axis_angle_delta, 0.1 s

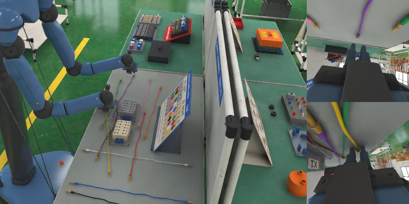R 411 99 18, -18 62 -76, -96 -28 0, 16. L 506 503 59, 6 71 -71, -100 8 0, 16. Base. Camera 800 -1505 1189, -6 83 -56, 99 11 6

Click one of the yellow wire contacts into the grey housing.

right position: 0.0 0.0 -0.2; rotation: -0.98 -0.18 -0.04 0.2; gripper: 0.0
left position: 0.0 0.0 0.0; rotation: -0.33 0.94 0.05 0.1
base: 0.0 0.0 0.0
